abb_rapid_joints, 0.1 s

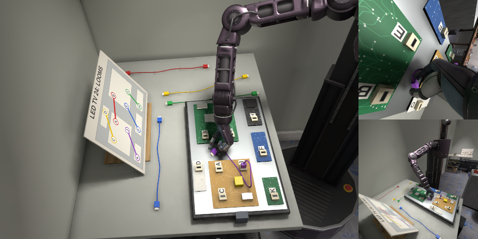R joints 48 69 -95 87 -92 12 81, 445 -362 59, 62 -32 -71, -2 91 -42, 14, tips 13 21 105, 13 59 105, 5 36 62, -8 34 55, -18 33 51. Torso joints 826. Base. Camera 1019 -71 1040, -50 -38 -78, -55 83 -6
MoveAbsJ [48.4,68.9,-95.2,86.7,-91.8,12.0,80.7], vmax, fine, tool0;
g_MoveTo 13.7;
Set_thumb [12.5,21.4,104.7];
Set_index [12.6,59.0,105.2];
Set_middle [5.3,36.5,62.2];
Set_ring [-8.1,33.7,55.3];
Set_little [-17.9,32.7,50.5];
Set_torso [825.5];
Set_base [0.0,0.0,0.0];

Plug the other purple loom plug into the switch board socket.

MoveAbsJ [48.4,68.9,-95.2,86.6,-91.7,12.0,80.6], vmax, fine, tool0;
g_MoveTo 8.1;
Set_thumb [12.6,26.4,104.7];
Set_index [12.6,54.0,105.2];
Set_middle [5.6,36.5,62.3];
Set_ring [-8.2,34.5,55.6];
Set_little [-17.7,32.7,50.9];
